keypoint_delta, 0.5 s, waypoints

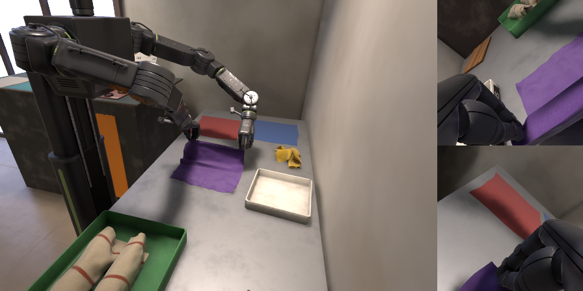R -115 485 957, 5 99 14, 34 -14 93, 0, tips 11 37 104, 17 41 105, 2 39 106, -11 39 103, -23 40 91. L 108 485 887, -3 99 -13, 22 13 97, 0, tips 12 -37 105, 15 -44 106, 4 -43 106, -11 -39 102, -23 -40 92. Base. Camera 1383, 1 48 88, 100 -3 0

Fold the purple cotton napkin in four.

R507521528496500487499501496t504521489i499485493m503492496r500501500l500500500 L507523528498499490498497491t503474488i502515494m500508496r500500500 B500500500
